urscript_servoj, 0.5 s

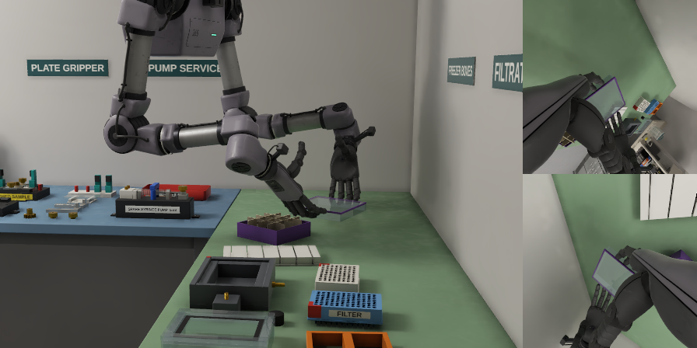R joints -19 -4 117 50 -65 99, 399 -76 1021, 43 89 14, 29 1 -96, 96, tips 15 -37 107, 29 132 104, 5 134 105, -19 133 102, -45 125 82. L joints 4 4 96 65 -89 87, 444 68 1022, -5 -99 13, -24 14 96, 96, tips 15 38 106, 29 -132 104, 5 -133 105, -19 -134 101, -45 -125 82. Torso joints 639. Base. Camera 778 -1675 1290, -30 94 -16, 95 31 0
servoj([-0.3316, -0.0709, 2.0466, 0.8740, -1.1351, 1.7201]) # right
rq_move(0) # right
set_thumb([0.015, -0.037, 0.107]) # right
set_index([0.029, 0.132, 0.104]) # right
set_middle([0.005, 0.134, 0.105]) # right
set_ring([-0.019, 0.133, 0.102]) # right
set_little([-0.045, 0.125, 0.082]) # right
servoj([0.0702, 0.0659, 1.6841, 1.1307, -1.5467, 1.5133]) # left
rq_move(0) # left
set_thumb([0.015, 0.038, 0.106]) # left
set_index([0.029, -0.132, 0.104]) # left
set_middle([0.005, -0.133, 0.105]) # left
set_ring([-0.019, -0.134, 0.101]) # left
set_little([-0.045, -0.125, 0.082]) # left
set_torso([0.639])
set_base([0.000, 0.000, 0.0000])

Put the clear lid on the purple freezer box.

servoj([-0.7436, -0.0477, 2.2614, 0.9919, -0.9223, 1.6019]) # right
set_thumb([0.015, -0.038, 0.107]) # right
set_middle([0.005, 0.130, 0.108]) # right
set_ring([-0.019, 0.130, 0.104]) # right
set_little([-0.045, 0.126, 0.082]) # right
servoj([-0.1648, -0.0026, 1.9209, 1.1161, -1.6630, 1.4579]) # left
set_middle([0.005, -0.132, 0.106]) # left
set_ring([-0.018, -0.128, 0.106]) # left
